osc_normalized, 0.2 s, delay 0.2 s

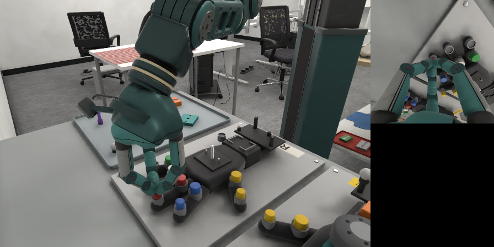R 301 558 70, 0 0 -100, -64 -77 0, 0, tips 0 -7 153, 7 4 154, -8 4 153. Base. Camera 211 845 332, 12 -88 -47, -99 -12 -3

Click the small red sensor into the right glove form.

[-0.008, -0.012, -0.059, 0.000, 0.000, 0.000, 1.00, 0.000, 0.000, 0.000, 0.000, 0.000, 0.000, 0.000, 0.000, 0.000, 0.000, 0.000, 0.000]
